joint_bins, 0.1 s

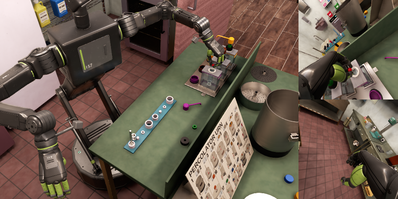R joints 107 67 -96 97 -112 75 -126, 541 -396 265, 1 0 -100, 93 -37 1, 50, tips 15 14 124, 21 79 125, 4 80 125, -12 80 122, -27 82 109. L joints 120 107 -113 112 69 -64 24, 375 536 175, 1 1 -100, -96 -28 -1, 8, tips 15 -36 124, 24 -59 125, 6 -59 125, -10 -43 56, -22 -42 51. Torso joints 395. Base. Camera 1016 -423 1066, -54 43 -73, 63 78 -1

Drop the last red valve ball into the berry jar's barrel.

128 128 128 128 128 128 128 134 128 128 128 128 128 128 128 128 128 128 128 128 128 128 128 128 128 128 127 129 129 125 0 128 128 128 128 128 128 128 128 128 128 128 128 128 128 128 128 128 128 128
